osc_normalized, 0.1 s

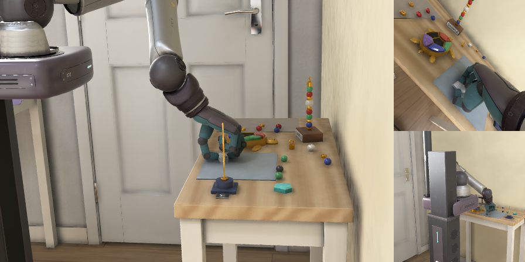R 473 28 0, 0 0 -100, 96 30 0, 7, tips 18 31 106, 18 62 108, 6 44 69, -10 40 61, -21 40 55. Base. Camera 628 -1135 386, -17 95 -26, 98 17 -4

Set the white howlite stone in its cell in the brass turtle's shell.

[0.006, 0.023, 0.062, -0.002, 0.002, -0.083, 1.00, 0.000, 0.000, 0.000, 0.000, 0.000, 0.000, 0.000, 0.000, -0.007, 0.000, 0.000, 0.000, 0.000, 0.000, 0.000, 0.000, 0.000, 0.000]
